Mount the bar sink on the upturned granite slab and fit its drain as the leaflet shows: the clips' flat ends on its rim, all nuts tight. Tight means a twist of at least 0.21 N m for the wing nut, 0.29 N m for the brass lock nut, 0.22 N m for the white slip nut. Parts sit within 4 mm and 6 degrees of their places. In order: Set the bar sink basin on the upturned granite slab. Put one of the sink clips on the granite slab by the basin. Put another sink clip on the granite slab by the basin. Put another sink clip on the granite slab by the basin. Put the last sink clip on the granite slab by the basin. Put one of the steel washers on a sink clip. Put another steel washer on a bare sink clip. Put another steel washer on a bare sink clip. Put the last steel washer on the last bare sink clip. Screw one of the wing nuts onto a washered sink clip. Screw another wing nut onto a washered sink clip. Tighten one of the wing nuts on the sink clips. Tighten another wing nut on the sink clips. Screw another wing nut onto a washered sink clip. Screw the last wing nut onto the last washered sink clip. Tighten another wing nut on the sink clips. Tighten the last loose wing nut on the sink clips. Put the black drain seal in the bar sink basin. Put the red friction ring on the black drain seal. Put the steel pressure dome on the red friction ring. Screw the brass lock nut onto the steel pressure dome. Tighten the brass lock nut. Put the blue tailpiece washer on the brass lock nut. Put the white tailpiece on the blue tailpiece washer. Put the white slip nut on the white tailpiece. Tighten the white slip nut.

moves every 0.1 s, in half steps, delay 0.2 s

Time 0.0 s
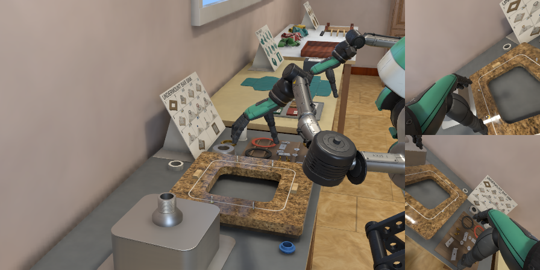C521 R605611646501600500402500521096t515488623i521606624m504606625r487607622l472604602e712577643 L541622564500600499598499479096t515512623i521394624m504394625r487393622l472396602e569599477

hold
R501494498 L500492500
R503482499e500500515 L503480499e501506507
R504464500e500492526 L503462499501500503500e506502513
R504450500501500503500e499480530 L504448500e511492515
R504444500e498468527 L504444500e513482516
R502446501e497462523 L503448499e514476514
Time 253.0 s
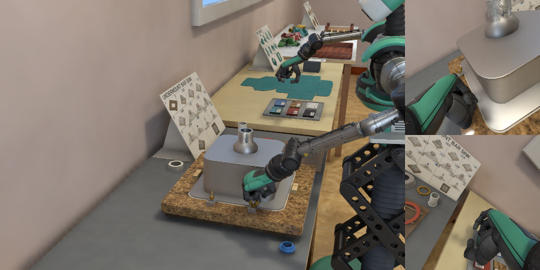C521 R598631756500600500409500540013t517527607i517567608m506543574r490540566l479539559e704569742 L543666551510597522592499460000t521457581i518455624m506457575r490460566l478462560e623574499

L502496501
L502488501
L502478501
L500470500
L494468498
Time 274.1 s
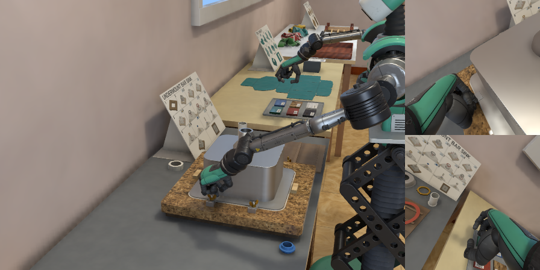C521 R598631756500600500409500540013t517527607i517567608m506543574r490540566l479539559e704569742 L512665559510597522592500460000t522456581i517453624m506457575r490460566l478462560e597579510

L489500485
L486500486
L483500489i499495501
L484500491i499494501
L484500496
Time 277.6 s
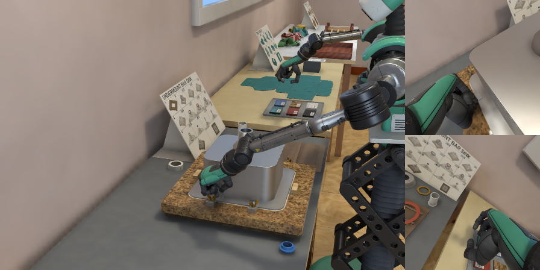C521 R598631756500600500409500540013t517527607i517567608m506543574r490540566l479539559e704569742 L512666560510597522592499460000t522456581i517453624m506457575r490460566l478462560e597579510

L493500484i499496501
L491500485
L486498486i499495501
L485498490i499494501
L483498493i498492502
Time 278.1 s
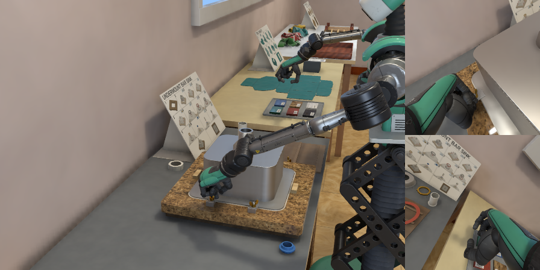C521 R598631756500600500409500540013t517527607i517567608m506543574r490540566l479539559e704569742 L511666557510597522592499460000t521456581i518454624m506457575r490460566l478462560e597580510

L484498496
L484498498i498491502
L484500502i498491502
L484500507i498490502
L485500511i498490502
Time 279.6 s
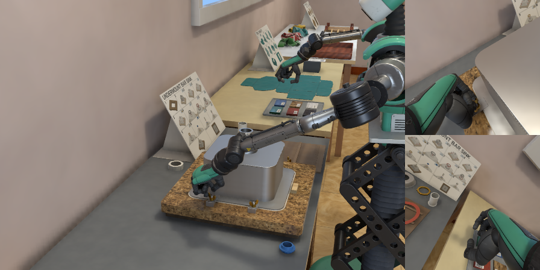C521 R597631756500600500409500540013t517527607i517567608m506543574r490540566l479539559e704569742 L506666562510597522592500460000t522456581i516444627m506457575r490460566l478462560e592580513

Li500500499
Li500501499
Li500502499
Li500502499
Li500503499
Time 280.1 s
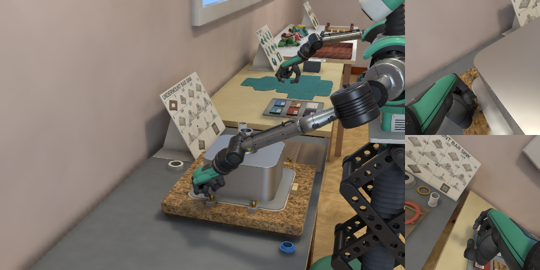C521 R597631756500600500409500540013t517527607i517567608m506543574r490540566l479539559e704569742 L507666562510597522592500460000t522456581i516445626m506457574r490460566l478462560e592580513

Li500504498
Li501504498
hold
hold
Li500502499
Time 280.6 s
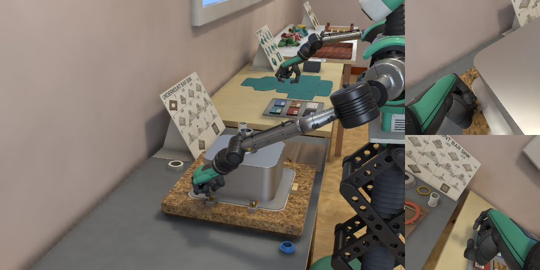C521 R597631756500600500409500540013t517527607i517567608m506543574r490540566l479539559e704569742 L506666562510597522592500460000t522456581i517449625m506457574r490460566l478462560e592580513

L505498498i500502499
L512498498
L516498498
L513500499
Li500502499
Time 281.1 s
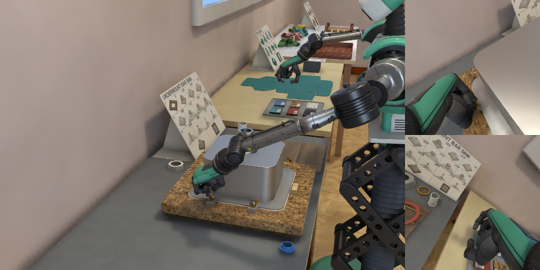C521 R597631756500600500409500540013t517527607i517567608m506543574r490540566l479539559e704569742 L507666562510597522592500460000t522456581i517449625m506457575r490460566l478462560e593580512

hold
hold
L512500498
L518500499
L518500499
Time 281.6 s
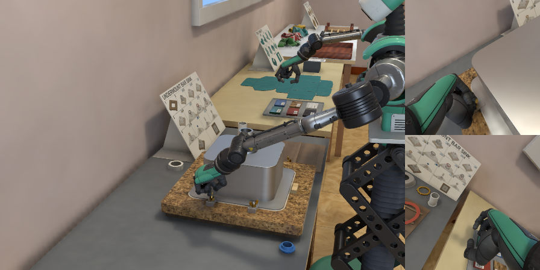C521 R597631756500600500409500540013t517527607i517567608m506543574r490540566l479539559e704569742 L508666562510597522592500460000t522456581i517448626m506457575r490460566l478462560e594579512

Li501505498
hold
hold
L514502497i501507497
L520502497
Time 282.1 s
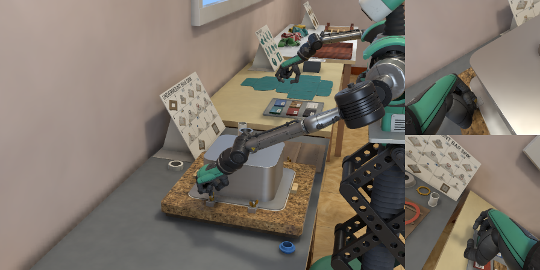C521 R597631756500600500409500540013t517527607i517567608m506543574r490540566l479539559e704569742 L509666562510597522592500460000t522456581i516447626m506457575r490460566l478462560e595579511

Li501508497
L516502498
hold
Li502510496
L510502497
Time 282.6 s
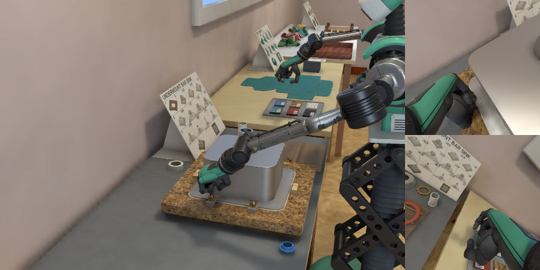C521 R597631756500600500409500540013t517527607i517567608m506543574r490540566l479539559e704569742 L511665562509597522592500460000t522456581i516445626m506457575r490460566l478462560e596579510

L513502494i502511496
L520502493i502512496
L523502492
Li502513495
Li502513495
Li502514495
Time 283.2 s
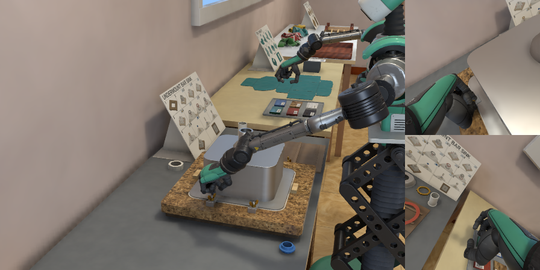C521 R597631756500600500409500540013t517527607i517567608m506543574r490540566l479539559e704569742 L512665562509597523592500460000t522456581i517445626m506457575r490460566l478462560e597579510

Li502513495
Li499498501
L498500499i499494502
L493500495i499495502
L490500492i500498501
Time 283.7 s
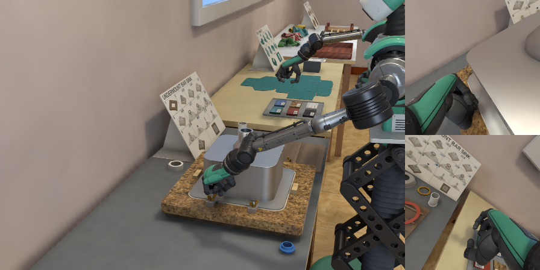C521 R598631755500600500408500540013t517527607i517567608m506543574r490540566l479539559e704569742 L514666561510597522592500460000t521457581i518456623m506457575r490460566l478462560e598579509

L492500493
Li499497501
Li499496501
Li499495502
L498498499
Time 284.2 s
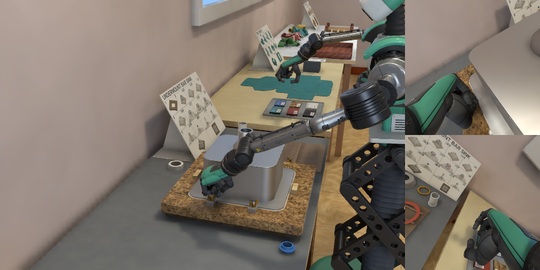C521 R598631756500600500409500540013t517527607i517567608m506543574r490540566l479539559e704569742 L513666560510597522592499460000t521456581i518456623m506457575r490460566l478462560e597579510

Li499494502
hold
L499500502i499494502
L499500504
L500494504
L500482504
L498472506
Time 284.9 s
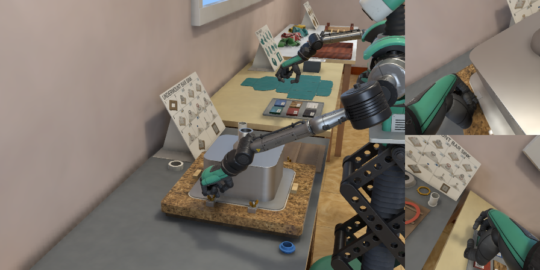C521 R598631756500600500409500540013t517527607i517567608m506543574r490540566l479539559e704569742 L513666560510597522592499460000t522456581i517454624m506457575r490460566l478462560e598579510

L498466506
L485468494
L463472479i500501500
L457480474i500503499
L472490484
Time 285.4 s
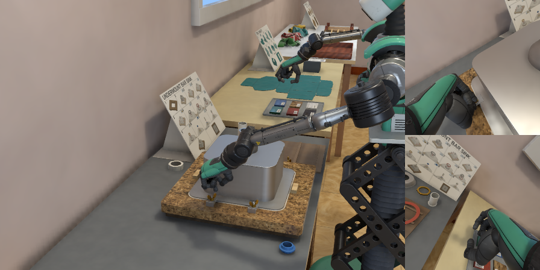C521 R598631756500600500409500540013t517527607i517567608m506543574r490540566l479539559e704569742 L511659560510597522592500460000t522456581i517449626m506457575r490460566l478462560e598578509

hold
hold
Li500499500
L500500504
L504508523
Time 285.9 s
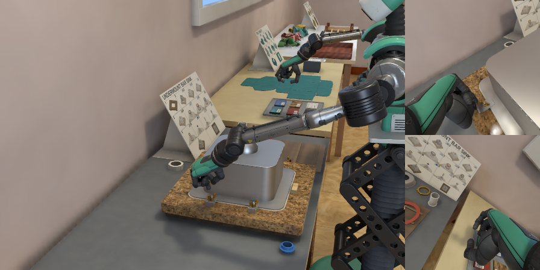C521 R598631756500600500409500540013t517527607i517567608m506543574r490540566l479539559e704569742 L506657557510597522592499460000t522456581i517453624m506457574r490460566l478462560e596578510

L509516542i500498501
L509526536i500498501
L504532517
L500534500
L501528498
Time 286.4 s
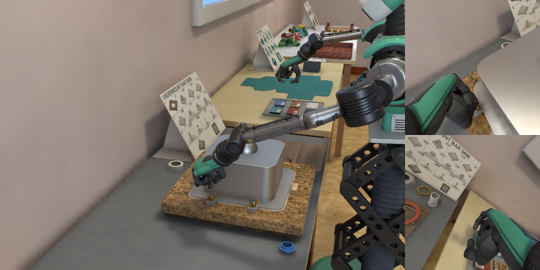C521 R598631756500600500409500540013t517527607i517567608m506543574r490540566l479539559e704569742 L507661563510597522592499460000t522456581i518453624m506457575r490460566l478462560e594579512

L504516500
L508506501
L511498500
L511498500
L511498500
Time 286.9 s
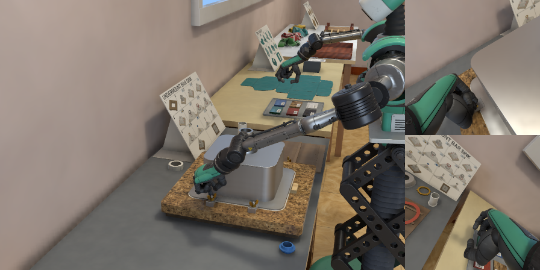C521 R597631756500600500409500540013t517527607i517567608m506543574r490540566l479539559e704569742 L508666563510597522592499460000t522456581i518453624m506457575r490460566l478462560e594580512

L508500501
L506500500
Li499500500
hold
hold
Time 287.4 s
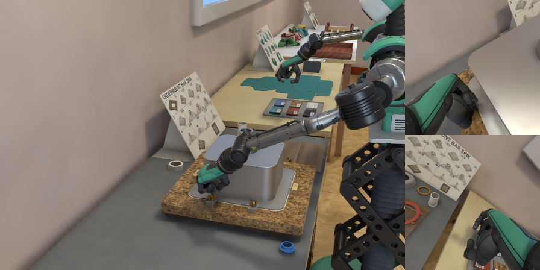C521 R598631756500600500409500540013t517527607i517567608m506543574r490540566l479539559e704569742 L510666563510597522592500460000t522456581i518452625m506457575r490460566l478462560e595580511

L505498493
L510498491
L510500491
hold
Li501505499
hold
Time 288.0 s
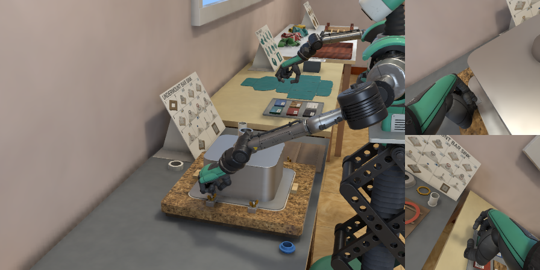C521 R598631756500600500409500540013t517527607i517567608m506543574r490540566l479539559e704569742 L511665562510597522592500460000t522456581i517448626m506457575r490460566l478462560e596580510

hold
Li500504499
Li500505498
hold
Li501509497
L505502493i502512496
L509500489i502510497
L512502486i501508497
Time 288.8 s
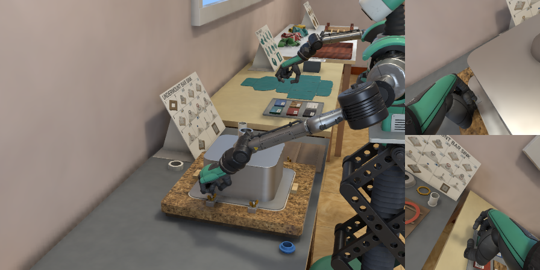C521 R597631756500600500409500540013t517527607i517567608m506543574r490540566l479539559e704569742 L512665562510597522592500460000t522456581i516448626m506457574r490460566l478462560e596580510

Li501511496
hold
hold
Li502513496
Li502514495
Li503515495
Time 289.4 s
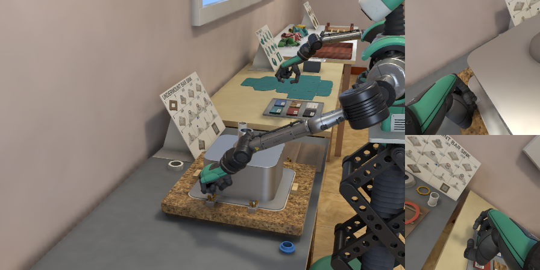C521 R597631756500600500409500540013t517527607i517567608m506543574r490540566l479539559e704569742 L512665562510597523592500460000t522456581i516447626m506457575r490460566l478462560e597579510

hold
L506502490i503516494
L502502494i501517493
L496502500i500518493
L491502505i501519492e485496509
L491498505i502517493
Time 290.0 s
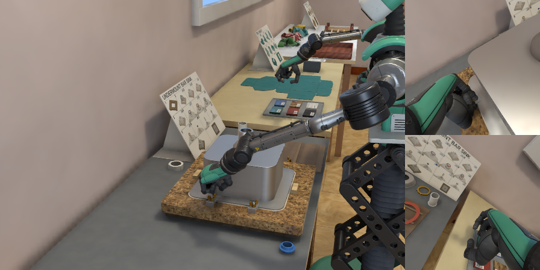C521 R597631756500600500409500540013t517527607i517567608m506543574r490540566l479539559e704569742 L512665562510597522592500460000t522456581i518448626m506457575r490460566l478462560e596580510

L495488502i503515493
L499476497
L501468496i502510495
L499468493i501504498
L484470476i499495503
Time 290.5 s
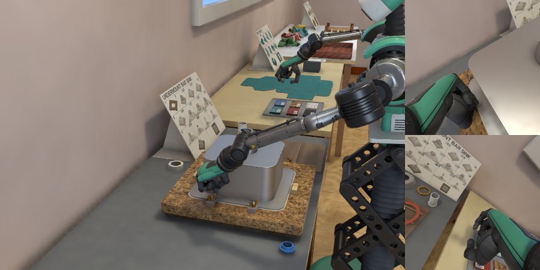C521 R597631756500600500408500540013t517527607i517567608m506543574r490540566l479539559e704569742 L510663563510597522592499460000t521457581i519463620m506457575r490460566l478462560e596578510

L471476458i499493503
L476484464i499493503
hold
L499498497i499495502
hold
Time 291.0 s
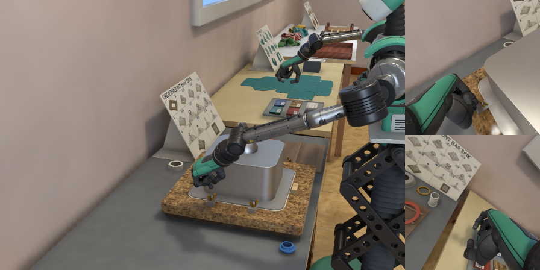C521 R597631756500600500409500540013t517527607i517567608m506543574r490540566l479539559e704569742 L506657557510597522592499460000t522456581i518456623m506457575r490460566l478462560e596578510

hold
R490508481500496500500t500503500i500498500 L511482500497498501500
R479518461500492500500t500503499i500498499m500500499r500500499 L523462501495496502500
R469530438500488500500t500502500i500498500m500501500r500500501 L537438500491492505500
R463538425500484500500i500499500r500500501 L547426502488490504500
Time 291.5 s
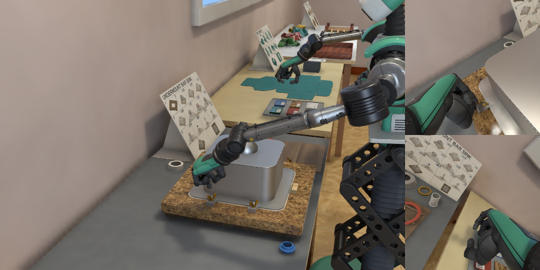C521 R595632752500600500407500538011t517529606i517566607m506543574r490540566l479539559e702570743 L508654557509597521592500461000t522456581i517452625m506457575r490460566l478462560e599577508

R459542410500482500500t500503499i500497499m500500499r500500499l500500499 L553416502485490505500
R456546405500480500500t500501500i500499500m500500501r500500499l500500501 L556412501485490505500
R460546402500480500500t500502499i500497499m500500499l500501500 L554414500485490505500
R464546402500480500500t500500501i500499501m500500501r500500501l500500501 L552420499486490503500
R469546399502480501500t500501500i500498500r499500500 L548440500488490502500e539506490
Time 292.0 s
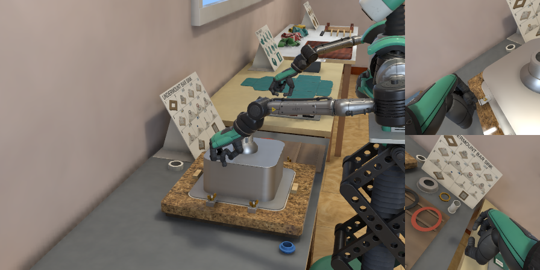C521 R586643731500600500403500523007t517531606i518563607m507544574r490540565l479539559e690575747 L520634556502600509595501470000t522456581i517452625m506457575r490460566l478462560e615575501

R475546397500480500500t500500501i500500501r500500501e435536506 L541462499488492502500e529510492
R480546395500480500500e436534504 L532488500491494501500
R486544395499480502500t500499500e436532498 L523496503494496500500
R495548395499480502500e439538495
R499546394500480500500 L504500501498500499500
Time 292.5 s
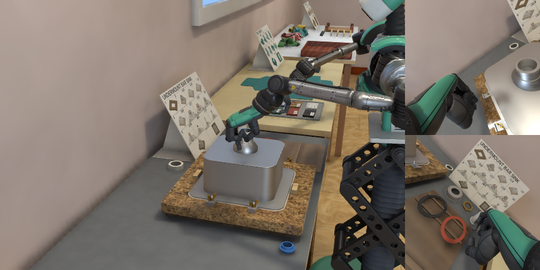C521 R580655705500600500400500506007t517532607i518563608m507543574r490540566l478539560e673584749 L530625556500600501597501477000t522456581i517452625m506457575r490460566l478462560e622577499

R506546395500478500500
R512548395500480500500
R516546396500480500500
R520546398500480500500
R518544408499482502500
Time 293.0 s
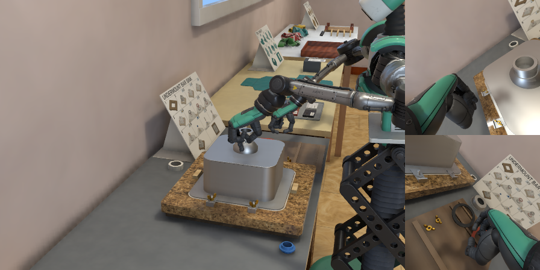C521 R582666678500600500401500488007t517531606i518563608m507543574r490540566l478539560e659596745 L530626556500600500597500477000t522456581i517452625m506457575r490460566l478462560e622577499

R519540421499486502500e459540473
R514532443500490500500e468528478
R508524464500492500500
R505514483
R503506493
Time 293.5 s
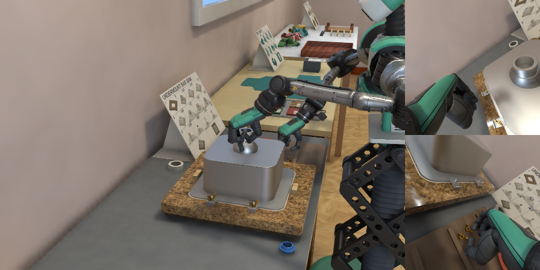C521 R585675661500600500403500477007t517531606i518563608m507543574r490540566l478539560e650605739 L530626556500600500597500477000t522456581i517452625m506457575r490460566l478462560e622577499

hold
hold
R504512495500496500500
R507524488502492501500
R506528490502492501500
R502524494500496500500
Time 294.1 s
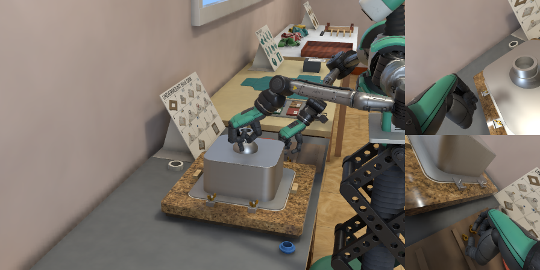C521 R586678659500600500403500475007t517531606i518563608m507543574r490540566l478539560e650607738 L530626556500600500597500477000t522456581i517452625m506457575r490460566l478462560e622577499

R502520501
R502514501
R500506500
hold
hold
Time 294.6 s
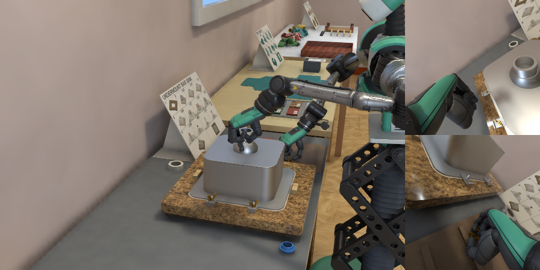C521 R587683658500600500404500472007t517531606i518563608m507543574r490540566l478539560e650609737 L530626556500600500597500477000t522456581i517452625m506457575r490460566l478462560e622577499

Rt500503500i500497500
Rt500505500i500495500
Ri500495500
Ri501495500
Ri501495500
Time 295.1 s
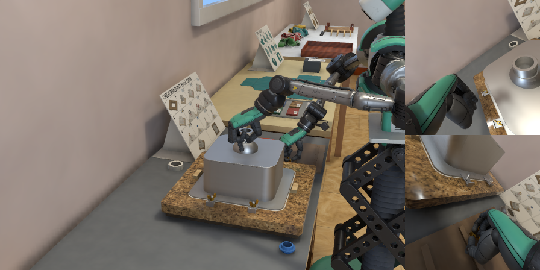C521 R586683658500600500404500472001t517535606i518558608m507543574r490540566l478539560e650609737 L530626556500600500597500477000t522456581i517452625m506457575r490460566l478462560e622577499

Rt500501500i501495500
Rt500502500i500495499
Rt500503500
Rt500500499i500499499
Rt501502498i501497498m500500498r500500497l501500498
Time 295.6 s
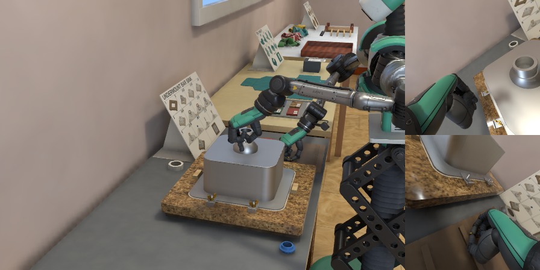C521 R586683658500600500404500472000t517537607i519553608m507543574r490540566l478539560e650609737 L530626556500600500597500477000t522456581i517452625m506457575r490460566l478462560e622577499

Rm500500497l501500497
Rm500500497r500500497
R500498500i500497499m500500497r500500497l500500497
R500494500m500500497r500500497
R500492500t500503499m500500497l500501498
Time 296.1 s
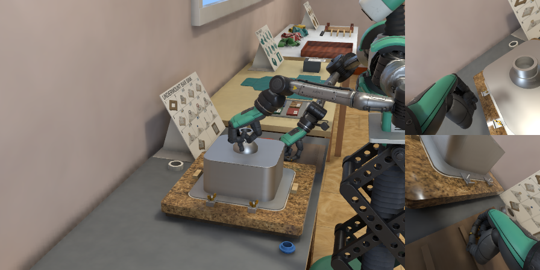C521 R586683658500600500404500472000t518537606i519552608m507544571r490540563l479539557e650609737 L530626556500600500597500477000t522456581i517452625m506457575r490460566l478462560e622577499

R500494500
R500496500m500501498r500501498l500501499
hold
hold
hold
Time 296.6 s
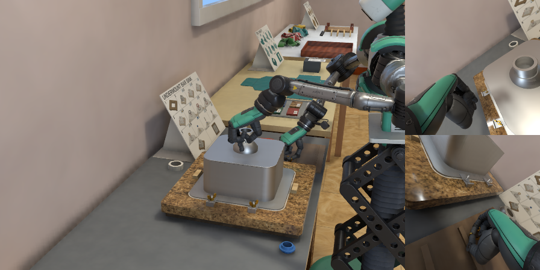C521 R586682658500600500404500472000t517537606i519552608m507545567r490541559l478540554e650608737 L530626556500600500597500477000t522456581i517452625m506457575r490460566l478462560e622577499

R500496504500498500500
R502494512500494500500
R502496527500486500500
R503498540500480500500
R501500550500476500500
R501500550500476500500
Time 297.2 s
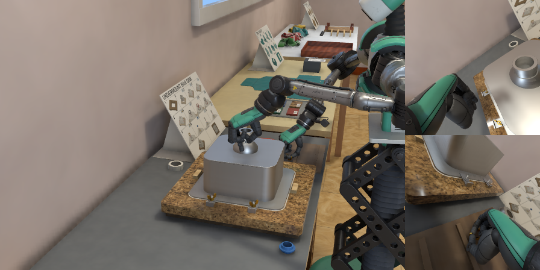C521 R587681663500600500407500464000t517537606i519552608m507545567r490541559l478540554e653604740 L530626556500600500597500477000t522456581i517452625m506457575r490460566l478462560e622577499

R501500550500476500500
R503500546500476500500e514458519
R500502537500482500500e506468511
R501506524500488500500e502480505
R502508512
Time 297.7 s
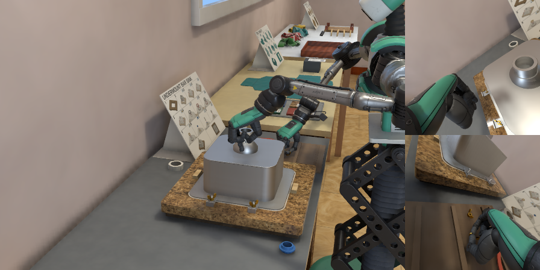C521 R587682674499600501416500446000t517537606i519552608m507545567r490541559l478540554e657595745 L530626556500600500597500477000t522456581i517452625m506457575r490460566l478462560e622577499

R500506504
R500506500
R500504500t500502499r500501500
Rt500501500i500499500
Rt500499500i500501500r500499500
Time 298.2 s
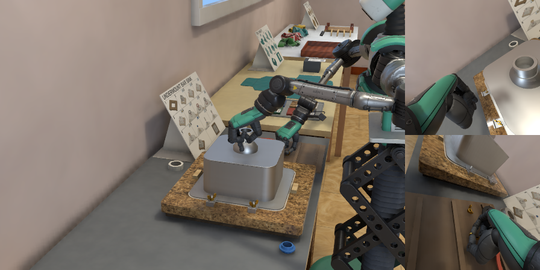C521 R587683676499600500417500444000t517537606i519552608m507545567r490541559l478540554e657594745 L530626556500600500597500477000t522456581i517452625m506457575r490460566l478462560e622577499

Rt500499500r500499500
Rt500498500i500502500
Rt500497500i499503500
Rt500494500i499507500m500500501r500500501l500500501
Rt500493501i499509500m500500502r500500503l500500502
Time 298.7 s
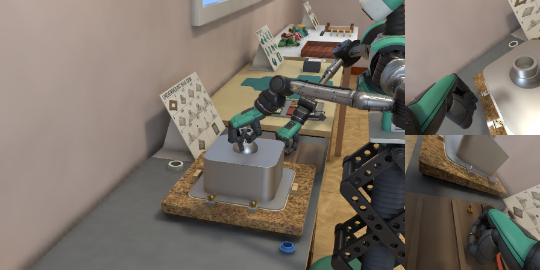C521 R587683676499600501417500444000t517534606i519554608m507545567r491540559l478540554e657594745 L530626556500600500597500477000t522456581i517452625m506457575r490460566l478462560e622577499

Rt500497500r500500504l500500503
Rt500501500m500500502l500500502
Rm499499505r500500502l500500502
R500496500r500500502
R500492500t500498500i499502499m500499504
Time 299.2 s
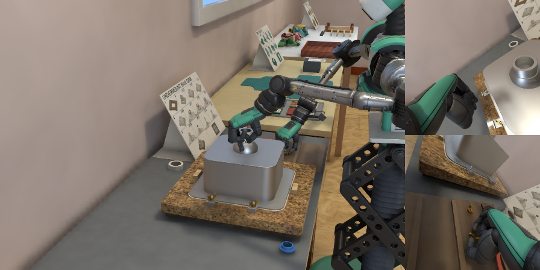C521 R587683676499600501417500444008t517531606i518563608m507544570r491540564l478540557e657594745 L530626556500600500597500477000t522456581i517452625m506457575r490460566l478462560e622577499

R500484500r500500502l501499502
R500480500500496500500i500502500m500500501
R499484504500478500500
R497492507499458497500
R492494510498448499500
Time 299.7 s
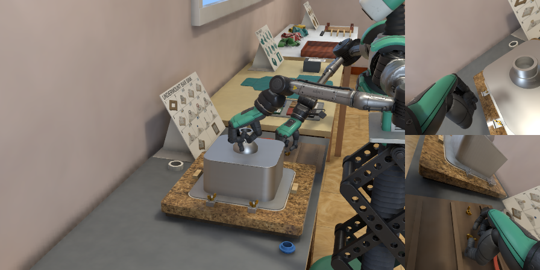C521 R588680676500600501420500440010t517529606i518565608m506543574r491540566l479539560e657592746 L530626556500600500597500477000t522456581i517452625m506457575r490460566l478462560e622577499

R490494509500450500500 L500500500
R493496506500466500500e462468493
R497498503500484500500
hold
hold
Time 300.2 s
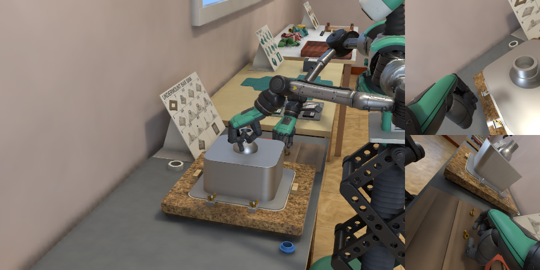C521 R586679678500600500444500417011t517529606i518565608m506543574r491540566l479539560e648582745 L530626556500600500597500477000t522456581i517452625m506457575r490460566l478462560e622577499

hold
R503502497500490500500
R504508495500482500500
R503520497498484499500
R502532501
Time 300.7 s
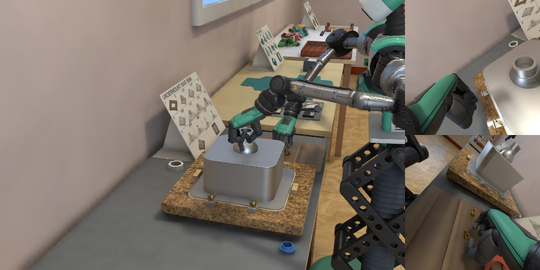C521 R586680678499600500449500414011t517529606i518565608m506543574r491540566l479539560e648583745 L530626556500600500597500477000t522456581i517452625m506457575r490460566l478462560e622577499

R500532500
R500522500
R500510500
hold
hold
